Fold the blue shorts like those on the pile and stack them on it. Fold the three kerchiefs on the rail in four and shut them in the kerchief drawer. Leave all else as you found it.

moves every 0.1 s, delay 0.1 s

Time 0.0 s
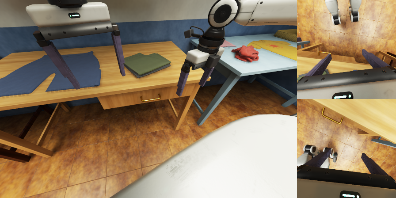C547 R548577337500600500587500549128e612504299 L462549316500600500413500451128e420493255 E472547

hold
E510491
E535468
E568437
E597410
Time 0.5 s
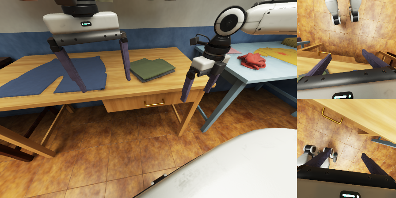C543 R556578332500600500591500542128e617505289 L469550318500600500409500458128e422494260 E476543

E612397
E609400
E587420
E553451
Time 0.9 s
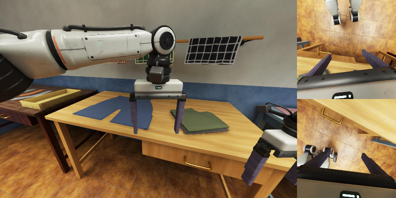C519 R595587295500600500600500498128e631514229 L511559320500600500400500503128e444503289 E502519

hold
hold
hold
hold
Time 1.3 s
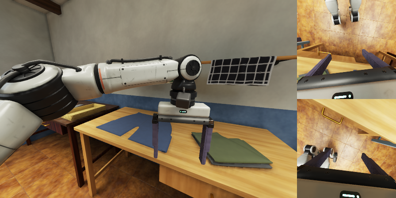C512 R603590282500600500599500485128e630517212 L523561318500600500401500516128e452506296 E510512

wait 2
R500499500500500500497 L491501502501500500497
R500497500500499500492 L481502504502500500500
R500494501501498500500 L469503506502501499492
R500494501501498500493 L462504508503501499486
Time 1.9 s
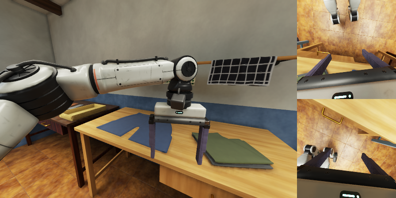C512 R603589282500600500599500485120e630517212 L519562319500600502401500516128e448506297 E510512

R500494500501498500500 L459505508504501499500e457500499
R500493500501498500495 L458504508504501500494e458500496
R500493500 L458504508503501500500e459503495
R500494501501499499494 L458504509503501499495e459505493
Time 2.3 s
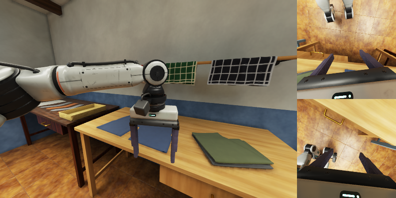C512 R603587282500600502599501488108e630517210 L502564322502600507402500518108e429506296 E510512

R500494501501498499500 L458505509503501500500
R500493500501498500495 L458504509504501500494
R500493501501498500500 L459504508504501500500
R500494501501498500494 L458504508503501500494
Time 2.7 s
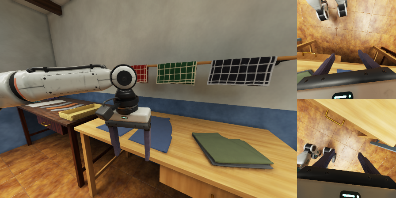C512 R603584282500600503600500491097e630517210 L483566326503599513402501519097e411510292 E510512

R500494500501498500500 L458505509503501500500e465512485
R500493500501498500494 L458505509503500500495e466512482
R500493500 L459504508504500499500e467514481
R500494501501498500495 L459504508504501500494
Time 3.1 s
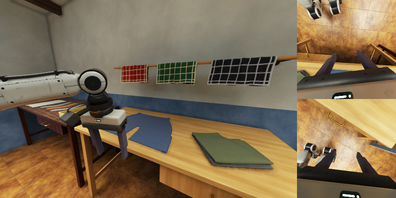C512 R603581282500600505600501494085e630517209 L465568329504598518402501520086e395515286 E510512

R500494501 L458504508504501500500
R501494500501498500494 L458505508503501500494
R500493500501498499500 L458505509503501500500
R500493501501498499494 L459504509504501500495
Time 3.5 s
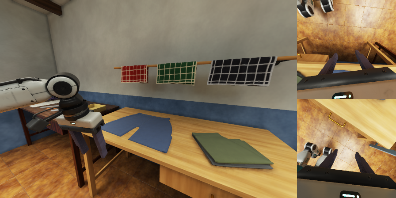C512 R603578283500600506600501496074e630517208 L446570332506597523402501522074e382524276 E510512

R500493501 L459504509504501499500
R500493500501498500495 L459504508504501499494
R500494500501498500500 L458504508504500500500
R500494501501498500497 L460504508504500500497
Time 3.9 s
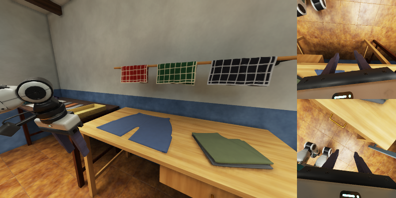C512 R603575283500600508600500499063e630516208 L428572336508595529403501524063e373533267 E510512

R500495501 L467504507
R500496500 L476503505502500500500
L488501503
hold
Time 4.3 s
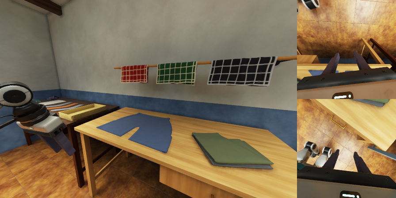C512 R603573283500600509600500501060e629516207 L413574338509594533403500524060e368540259 E510512

hold
hold
E501502
E507516
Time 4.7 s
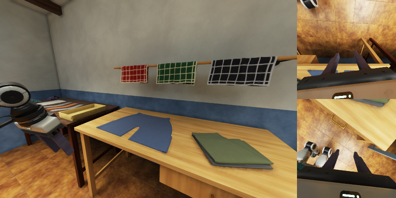C512 R603573283500600509600500501060e629516207 L413574339508594533403500524060e368540259 E510512

E515538
E520553
E518548
hold
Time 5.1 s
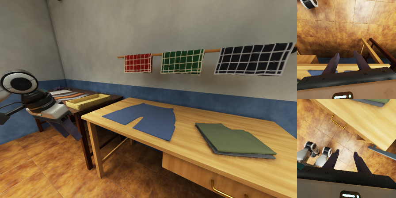C519 R606570278500600509600500496060e628513201 L418571343510594533404500529060e370537266 E513519

hold
hold
hold
hold
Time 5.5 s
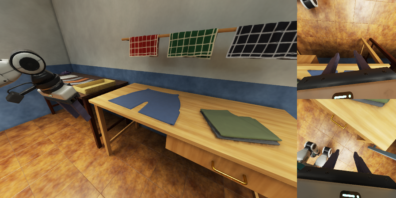C525 R608568274501600509600500492060e627511197 L423569346511594533405500533060e371535271 E515525

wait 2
B500500502
B500500509
B500500519
B500500529
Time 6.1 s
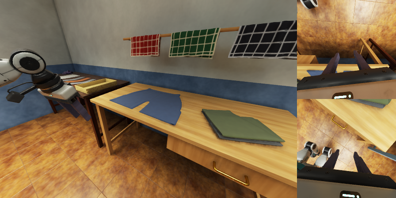C525 R608568274501600509600500492060e627511196 L423568346511594533405500533060e372535272 E515525

R500500501500499500500 L499500500 B500500538
B500500546
R499500501 L499500499 B500500554
L499500499 B500500561
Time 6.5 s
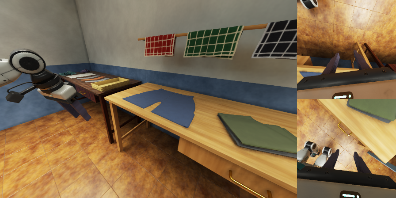C525 R608568274500600509600500493060e627510194 L422568346511594533405500532060e373535273 E515525

B500500567
B500500572
B500500576
L499500500 B500500578
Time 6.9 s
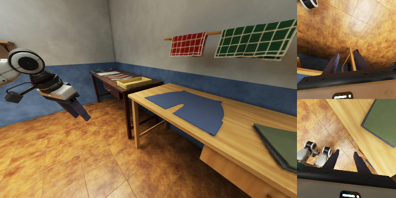C525 R607568275501600508600500493060e626510193 L422568346511594533405500532060e373535274 E515525

B500500579
B500500579
B500500578
B500500576
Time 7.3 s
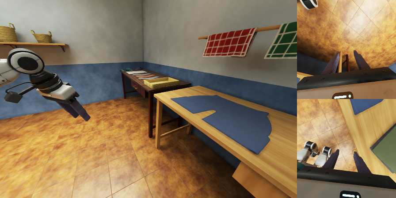C525 R607568275501600508600500493060e626510193 L422568346511594533405500533060e373535274 E515525

B500500572
B500500567
B500500562
L501500500 B500500555
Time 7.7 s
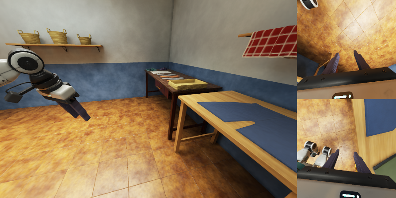C525 R608568275501600508600500493060e626510194 L422568346511594533405500533060e373535273 E515525

B500500547
B500500538
B500500529
R501500499 L501500501 B500500520
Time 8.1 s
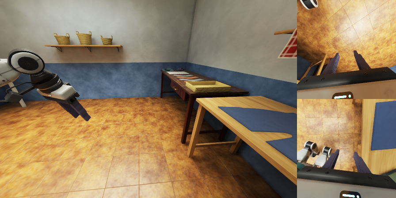C525 R608568275501600508600500493060e627510196 L422568346511594533405500533060e372535272 E515525

B500500510
B503500502
L501500500 B510500499
B520500500
